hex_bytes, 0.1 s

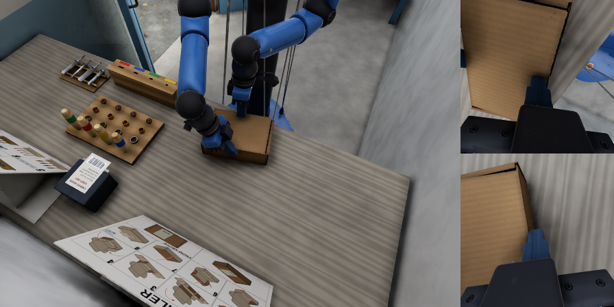R -2 702 424, 47 88 -9, -22 2 -98, 0. L 29 672 554, -3 99 -12, 20 12 97, 0. Base. Camera 770, -1 86 51, 100 1 0

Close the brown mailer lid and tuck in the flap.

8058097F6800800800FE180780D83E800800800FFD800800800
